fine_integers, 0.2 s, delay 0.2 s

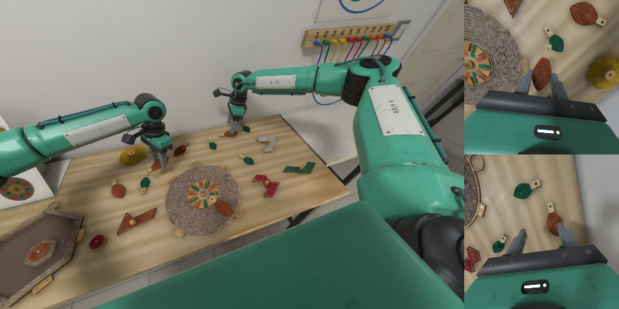R 683 -212 883, 2 23 -97, 99 -14 -1, 66. L 568 112 887, -14 20 -97, 81 58 0, 39. Base. Camera 131 -27 1345, 62 -22 -75, -33 -94 0
68331,-21216,88293,-22454,-19414,-2531,6645,56796,11191,88653,-13280,-25954,-1681,3947,0,0,0

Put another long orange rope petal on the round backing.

71633,-22488,85763,-21587,-20125,-2694,6645,53221,1716,87936,-3417,-28717,-473,3740,1,3,-5
